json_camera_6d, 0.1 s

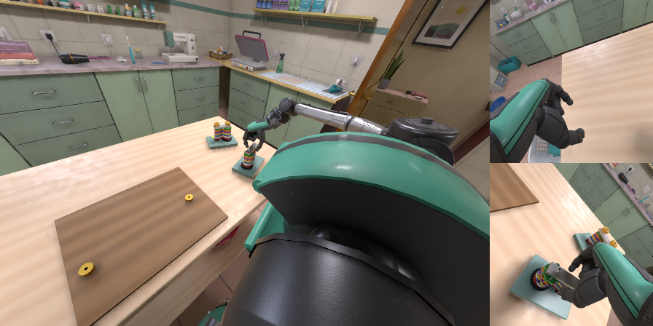R 32 -69 697, -12 77 63, -90 -35 26, 18, tips 15 24 124, 15 70 125, 6 43 74, -10 41 65, -21 38 58. L -606 243 56, 1 61 79, 87 39 -31, 31, tips 15 -15 124, 15 -79 125, 6 -44 74, -10 -40 66, -21 -39 60. Base. Head -61 36. Camera 1294, 12 -77 -63
{"right": {"position": [0.032, -0.069, 0.697], "rotation": [-0.427, 0.537, -0.728, -0.897, -0.355, 0.265], "gripper": 0.018, "thumb": [0.015, 0.024, 0.124], "index": [0.015, 0.070, 0.125], "middle": [0.006, 0.043, 0.074], "ring": [-0.010, 0.041, 0.065], "little": [-0.021, 0.038, 0.058]}, "left": {"position": [-0.606, 0.243, 0.056], "rotation": [0.500, -0.690, 0.524, 0.866, 0.393, -0.309], "gripper": 0.031, "thumb": [0.015, -0.015, 0.124], "index": [0.015, -0.079, 0.125], "middle": [0.006, -0.044, 0.074], "ring": [-0.010, -0.040, 0.066], "little": [-0.021, -0.039, 0.060]}, "base": [0.000, 0.000, 0.000], "head": [-1.063, 0.624]}

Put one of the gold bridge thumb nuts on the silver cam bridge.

{"right": {"position": [0.032, -0.075, 0.692], "rotation": [-0.427, 0.537, -0.728, -0.897, -0.355, 0.265], "gripper": 0.018, "thumb": [0.015, 0.024, 0.124], "index": [0.015, 0.069, 0.125], "middle": [0.006, 0.043, 0.074], "ring": [-0.010, 0.040, 0.066], "little": [-0.021, 0.039, 0.059]}, "left": {"position": [-0.607, 0.243, 0.056], "rotation": [0.500, -0.690, 0.524, 0.866, 0.393, -0.309], "gripper": 0.031, "thumb": [0.015, -0.015, 0.124], "index": [0.015, -0.079, 0.125], "middle": [0.006, -0.044, 0.074], "ring": [-0.010, -0.040, 0.066], "little": [-0.021, -0.039, 0.059]}, "base": [0.000, 0.000, 0.000], "head": [-1.060, 0.623]}
